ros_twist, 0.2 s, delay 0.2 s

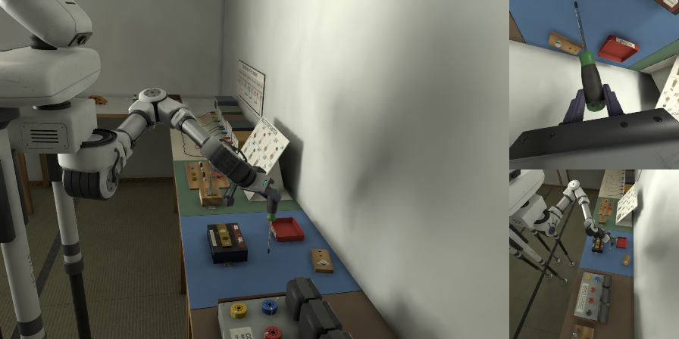R 722 109 214, 69 33 -64, -57 79 -21, 33. Base. Camera 491 -907 709, 16 92 -37, 99 -14 7

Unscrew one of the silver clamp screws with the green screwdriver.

twist: {linear: {x: -0.012, y: -0.041, z: -0.076}, angular: {x: 0.28, y: -0.09, z: -0.05}}
gripper: {position: 0.000}
cmd_vel: {linear: {x: 0.000, y: 0.000}, angular: {z: 0.00}}
